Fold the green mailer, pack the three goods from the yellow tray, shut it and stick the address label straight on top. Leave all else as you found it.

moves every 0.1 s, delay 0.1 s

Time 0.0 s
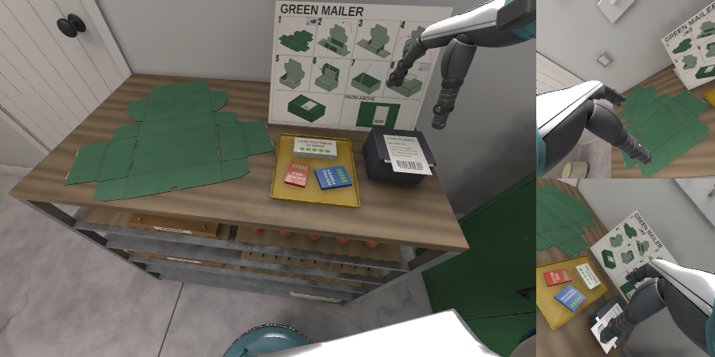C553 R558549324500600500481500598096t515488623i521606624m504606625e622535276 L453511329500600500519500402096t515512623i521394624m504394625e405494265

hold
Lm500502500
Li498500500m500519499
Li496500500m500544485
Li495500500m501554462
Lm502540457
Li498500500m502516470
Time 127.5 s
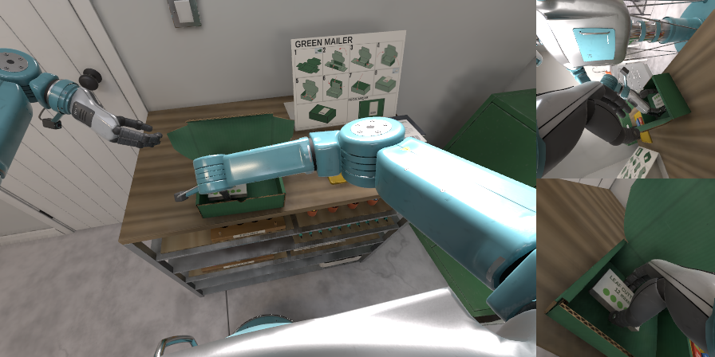C553 R469631337509600502485500599051t515514624i521580625m504580625e540564308 L431584344560565548437500578034t515477624i521429626m504428626e396562274

Rt500499500i500501500m500501500
Rt500499500m500502500
Rt500498500i500502500m500502500
Rt500498500i500503500m500503500
Rt500495500i500505500m500504500
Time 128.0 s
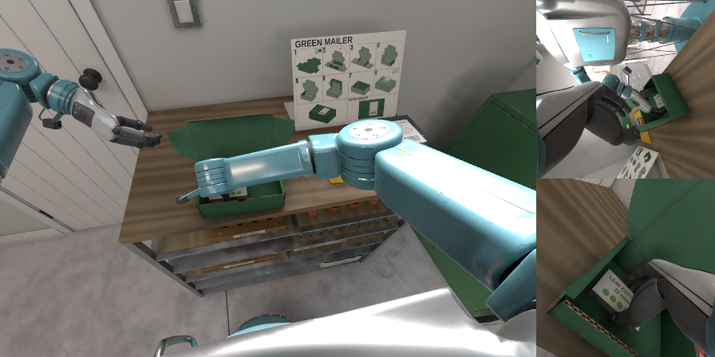C553 R469633337509600502485500599056t515512624i521582625m504582625e540565308 L431584344560565548437500578034t515477624i521429626m504428626e396562274

Rt500496500m500504500
Ri500502500
hold
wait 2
R500492500
R500483500
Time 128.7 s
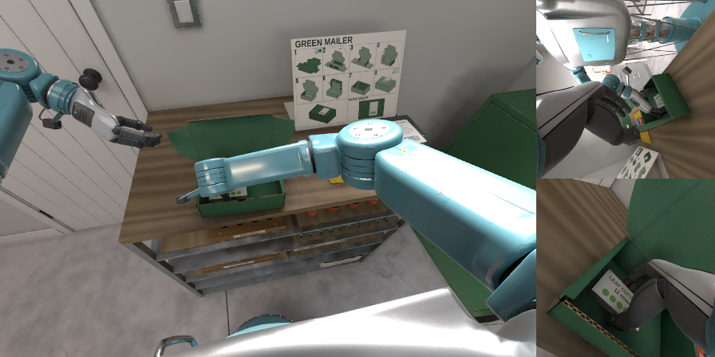C553 R469633337509600502485500599064t515508625i521586625m504586625e540565308 L431584344560565548437500578034t515477624i521429626m504428626e396562274

R500472500
R500464500
R500458500e504477508
R502457498499500500500e505475508
R514458493496499498500e513476508
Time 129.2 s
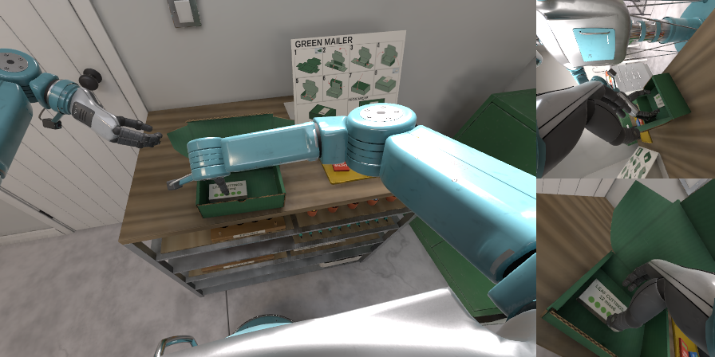C553 R469617337508600502485499599064t515508625i521586625m504586625e542557311 L431584344560564548437500578034t515477624i521429626m504428626e396562274

R527462488494497495500e523477508
R537466486493495494500
R542471487494495494500t500497500i500503500m500503500
R546478491495495495500t500492500i500508500m500508500
R550486495496496496500
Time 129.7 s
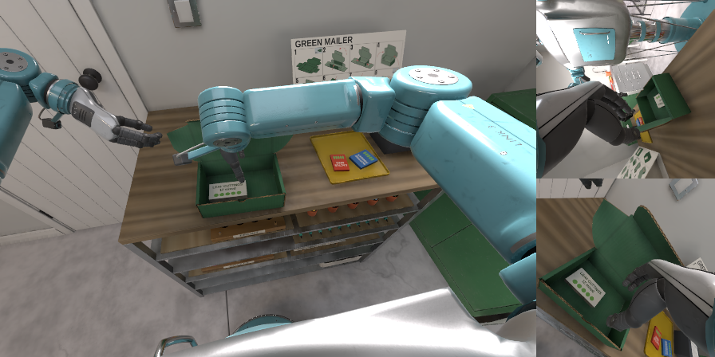C553 R484598331515599494480509598065t515507625i521587625m504587625e555546314 L431583344560564548437500578034t515477624i521429626m504428626e396562274

R553492500497497497500
R554497504498497498500e553495490
R553502509499497499500e553495486
R551505512500497499500
R550507516501497500500
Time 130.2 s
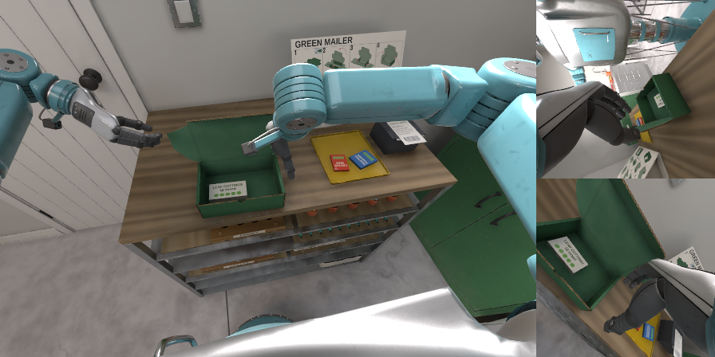C553 R511594331519598491474514596079t515500625i521594625m504594625e582543311 L431584344560564548437500578034t515477624i521429626m504428626e396562274

R549508520501497501500
R549510522502497501500
R547510524502498501500
R546511526502498502500e531499474
R545511528502497503500e527498475
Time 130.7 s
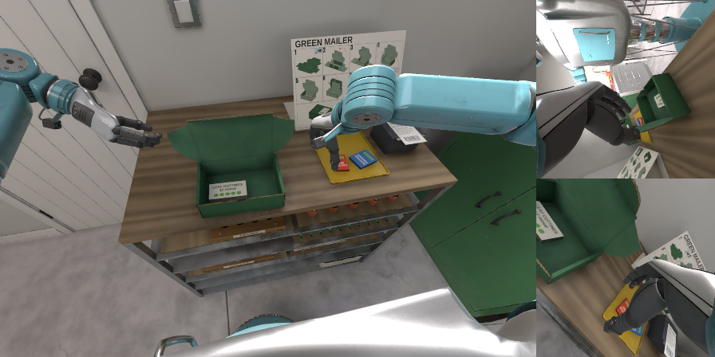C553 R537598342519598495469511594080t515500624i521594625m504594625e605544297 L431583344560564548437500578034t515477624i521429626m504428626e396562274

R544512529502497503500e523500477
R543514529502497503500e517502481
R542516530503496503500e512503485
R541518530503496503500e508503490
R540522528502496503500
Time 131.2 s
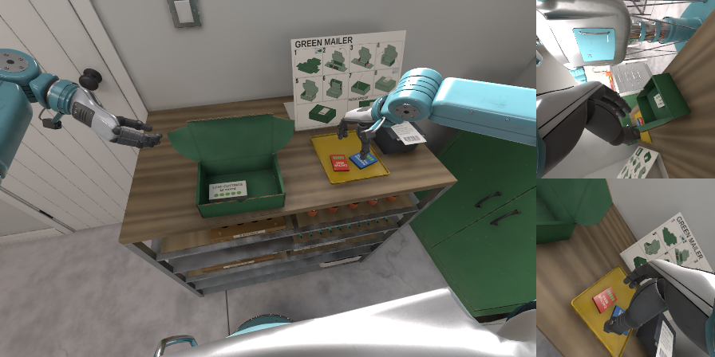C553 R560606357513599499463506593080t515500624i521594625m504594625e616545286 L431584344560564548437500578034t515477624i521429626m504428626e396562274

R538526526502495503500
R535533521502495503500
R531535515502495502500
R519524508502497501500
hold
